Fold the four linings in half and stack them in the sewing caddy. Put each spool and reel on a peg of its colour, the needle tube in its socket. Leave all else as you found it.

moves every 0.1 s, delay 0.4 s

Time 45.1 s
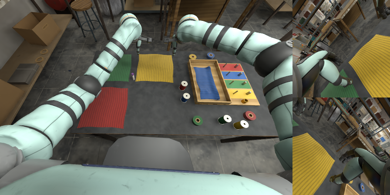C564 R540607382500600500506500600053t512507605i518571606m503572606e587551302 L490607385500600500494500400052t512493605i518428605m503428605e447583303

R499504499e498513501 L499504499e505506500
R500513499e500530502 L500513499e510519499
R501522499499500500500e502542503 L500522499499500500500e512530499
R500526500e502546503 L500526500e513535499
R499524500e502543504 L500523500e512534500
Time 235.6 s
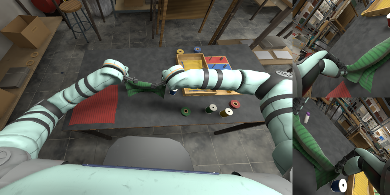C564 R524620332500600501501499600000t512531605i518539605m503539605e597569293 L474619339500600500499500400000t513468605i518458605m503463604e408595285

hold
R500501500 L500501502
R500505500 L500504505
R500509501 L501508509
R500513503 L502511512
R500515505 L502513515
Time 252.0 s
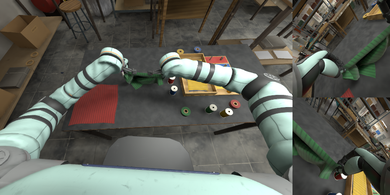C564 R523620345500600499512501599000t513533605i518543606m503540606e591573294 L474615345500600500495500400000t514460602i517452604m503459605e411594287

R500509479 L497514481
R500506477500499500500 L497512479
R500504477 L497511479
R500505477500499499500e503506495 L497510479
R499507478e503506495 L497509481
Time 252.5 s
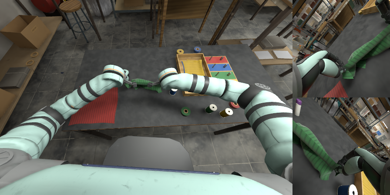C564 R522631338500600500510500599000t513533605i518543606m503540606e591581290 L473626338500600500495500400000t514460602i517452604m503459605e409599280

R500508480500499500500 L497508483
R500509484500499500500 L498507486
R500509487500499500500 L498506490
R501507491500499500500 L498504493
R501504495 L499502496
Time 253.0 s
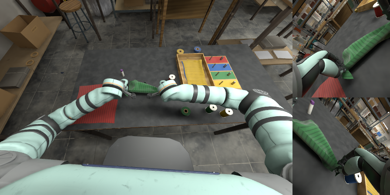C564 R521634326500600500508500600000t512533605i518543606m503540606e593585287 L472632327500600501495501400000t514460602i517452604m503459605e406603272

R501502497500499499500
hold
hold
hold
R502502499501500500500 L499501499
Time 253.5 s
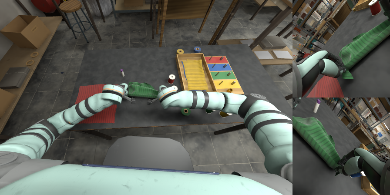C564 R521638322500600500507500600000t512533605i518543606m503540606e593588285 L472634324500600500495500400000t514460602i517452604m503459605e404604268

R502505499502500500500 L499503500
R502506501503500500500 L499504501
R502506503504500500500 L499504503
R502505505505500499500 L499504505
R502504506505500499500 L499503507
R502504506504500500500 L499502507e499496507
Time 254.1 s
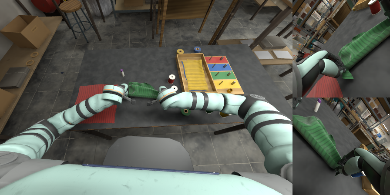C564 R521639322500600502506498600000t512533605i518543606m503540606e593588284 L472636324500600500495500400000t514460602i517452604m503459605e404605268

R502505506503500500500 L499501506e499496506
L500501503
R502504502 L499501502
hold
R501503501
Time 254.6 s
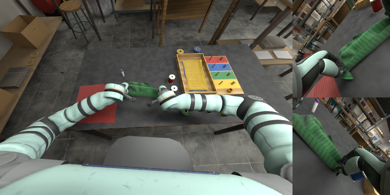C564 R521641326500600510506490599000t513533605i518543606m503539606e593589284 L472637327500600500495500400000t514460602i517452604m503459605e405604270

hold
L499500500
Rt505536479i497476487m502488492
Rt503525487i498485492m501496495
Rt501503497i499504499m500510499
Rt500486500i500516500m500519501
Rt499482500i500517499m500521501
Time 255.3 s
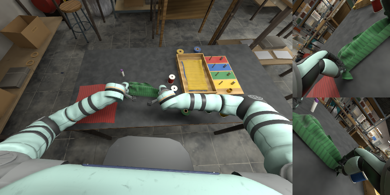C564 R522641327500599510506490599000t513533605i518543606m503539606e593589284 L472638328500600500495500400000t514460602i517452604m503459605e405604271

Rt499480500i500518499m500517500
Rt499488500i500513499
Rt499490501i500504500m500502500
Ri500498501
Rt499493501i500496501
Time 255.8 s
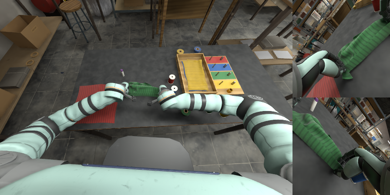C564 R522642327501599510506489599022t513524604i518558605m503558606e593589284 L472638328500600500496500400000t514460602i517452604m503459605e405603270

Rt499493501m500499500
hold
Rt499493501
R500501497
hold
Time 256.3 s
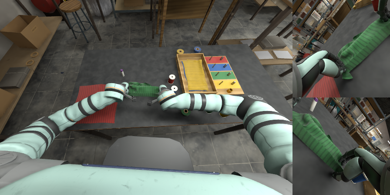C564 R522642327501599511507489599033t513517604i518563605m503562605e593589284 L472638328500600500495500400000t514460602i517452604m503459605e405603270

hold
R500500498
hold
R500501498
hold
hold
Rt500497500
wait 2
R499497498499500500500t500504500i500495500m500495500
R497494497497501500500t500505500
R496493496495502500500i500494500m500495500e495497505
R496493495494502501500t500505500i500494500m500495500
R496494496495502501500t500504500i500494500m500495500
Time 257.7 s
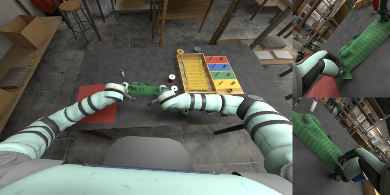C564 R522641327501599510507490599035t513515604i518562605m503562605e593589284 L472638328500600500495500400000t514460602i517452604m503459605e405603270

R497495497497501500500t500505500i500494500m500494500
Rt500505500i500494500m500494500
Rt500505500i500494500m500494500
Rt500505500i500494500m500494500
Rt500505500i500493500m500494500
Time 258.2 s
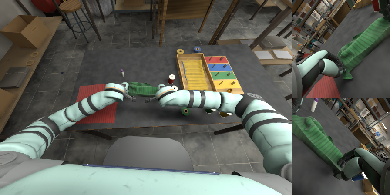C564 R520639325500600501510499600019t513522605i518552606m503553606e591588285 L472638328500600500495500400000t514460602i517452604m503459605e405603270

Rt500505500i500493499m500494500
Rt500505500i500493498m500494500
Rt500505500m500494500
Rt500507499m500496499
Rt500508499
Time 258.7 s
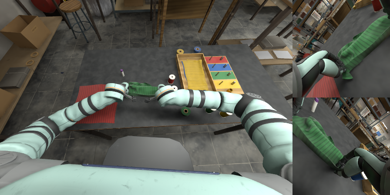C564 R520638325500600501510499600003t513529605i518544606m503544606e591588285 L472638328500600500495500400000t514460602i517452604m503459605e405603270

Rt502516494i498490495m501494496
Rt504529486i497481490m502490494
Rt506538477i496474484m502486491
Rt506537478
Ri496475485
hold
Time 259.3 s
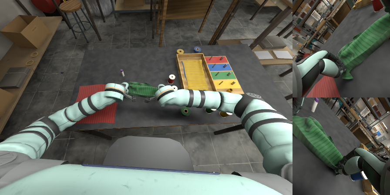C564 R520638325500600501510499600000t512532605i518541605m503540606e591588285 L472638328500600500495500400000t514460602i517452604m503459605e405603270

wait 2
R501495500 L500495500
R501491500 L500491500
R500488500 L500488500
R500487501 L500486501
R501484501 L500483502
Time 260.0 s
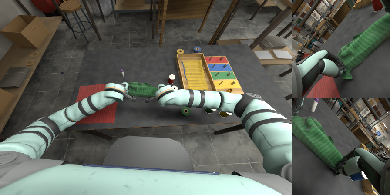C564 R520638325500600501510499600000t512533605i518541605m503539606e591588285 L472638328500600500495500400000t514460602i517452604m503459605e405603270

R501481501 L500481502
R501478502 L500479502
R501476503e501487508 L500476502
R501474502 L500473503
R501470503 L501471503e504492515
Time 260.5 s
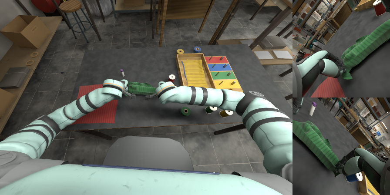C564 R520632325500600501510499600000t512533605i518541605m503539606e591586287 L472632329500600500495500400000t514460602i517452604m503459605e405603272

R501467503 L500468504
R501466504 L500465504
R501465504 L500465504
R501465503 L500465504
R501465503 L500464504
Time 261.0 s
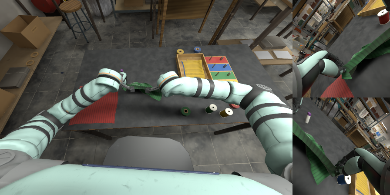C564 R520619327500600501509499600000t512533605i518540605m503539606e592580290 L472619331500600501495501400000t514460602i517452604m503459605e407600277

R502465503 L500464504
R502464504 L500465504e497470523
R501465504 L500465504e490460524
R501469503 L499468503e490461520
R502473502 L499473502e492466514
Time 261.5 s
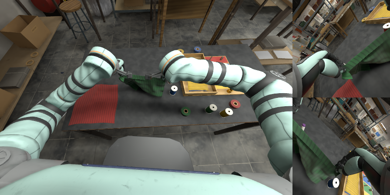C564 R521600330500600501510499600000t512533605i518540605m503539606e592569296 L472600333500600501495501400000t514460602i517452604m503459605e410593287

R502479501 L499479502e494473509
R501485500 L499485501e496481505
R501492500 L499492500
L499497499
hold
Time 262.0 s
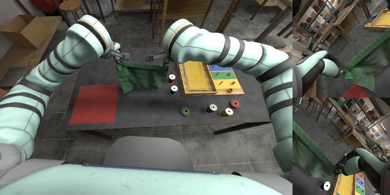C564 R521585332500600501510499600000t512533605i518540605m503539606e592556299 L472585335500600501495501400000t514460602i517452604m503459605e407574298

hold
hold
hold
hold
hold
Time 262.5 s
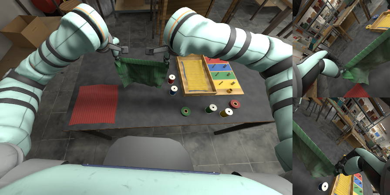C564 R521580332500600501509499600000t512533605i518540605m503539606e592553300 L472580336500600500495500400000t514460602i517452604m503459605e405569300

hold
hold
hold
hold
hold
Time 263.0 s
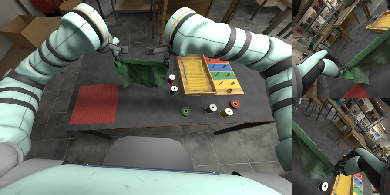C564 R521580332500600501509499600000t512533605i518540605m503539606e592553300 L472580336500600500495500400000t514460602i517452604m503459605e405569300

hold
hold
hold
hold
R499494499499501500500 L497493501500501500500
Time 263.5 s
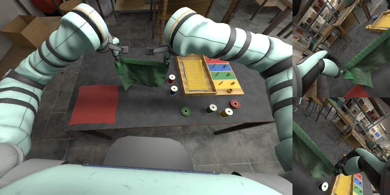C564 R521580332500600501509499600000t512533605i518540605m503539606e592553300 L472580336500600500495500400000t514460602i517452604m503459605e405569300

R496488499499502501500 L494488504500502501500
R493486500500503501500 L491486506499503501500
R491486500500504501500 L490486506499504501500
R488486500500504501500 L487486508500504502500
R485488499500505502500 L485487510500505502500
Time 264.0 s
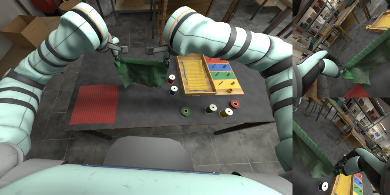C564 R521579332500600500510500599000t512533605i518540605m503539606e591551300 L472579336500600500495500400000t514460602i517452604m503459605e405568300

R483492500499506503500 L483492512499506502500e500510497
R481497500499507503500 L481497514499507503500
R478500500500507503500 L480499516500508503500
R476499501500507503500e474497506 L479499517500508503500
R476499500499508503500 L478500516499508504500
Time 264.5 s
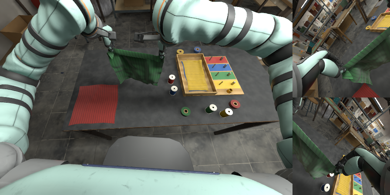C564 R515572333497600500518501598000t512533605i518540605m503539606e585542303 L466572341497600499487499401000t514460602i517451604m503459605e403565299

R475499500499508503500 L479500516499509504500
R475499500500508503500 L480499516500509503500
R475500500500508504500 L480500516500508503500e507509499
R475500501499508504500e475490500 L480499515500508504500e508507501
R476500501499508503500 L481499515500508504500
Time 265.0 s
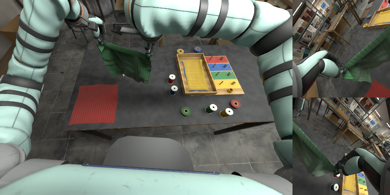C564 R502571333492600498531504595000t512533605i518540605m503539606e572536306 L455571349492600498472496404000t514460602i517451604m503459605e403571297

R475499501500508503500 L482499515500509504500
R474499501500508504500 L482498515500509504500
R474499501500508504500 L482498515499508503500
R475499501500507504500 L482499515499508503500
R475500501500507504500e472494493 L483498514500508503500
